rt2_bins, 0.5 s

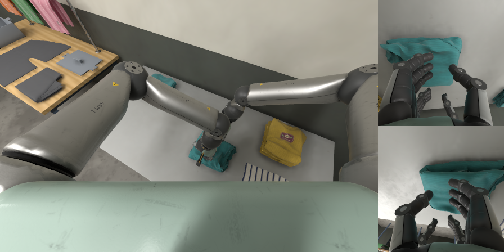R 458 -141 898, 0 21 -98, -51 -84 -18, 32, tips 0 -25 145, 23 24 147, 0 24 147, -23 24 147. L 361 -77 899, 14 4 -99, 50 86 11, 31, tips 0 25 145, 23 -24 147, 0 -24 147, -23 -24 147. Base. Head 0 60. Camera 120 -7 1585, 50 0 -87, 0 -100 0

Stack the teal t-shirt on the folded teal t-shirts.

0 145 160 117 87 153 126 170 128 123 128 128 133 128 128 133 128 128 132 128 143 161 117 98 145 127 170 128 132 128 128 123 128 128 123 128 128 123 128 128 128 128 128 128
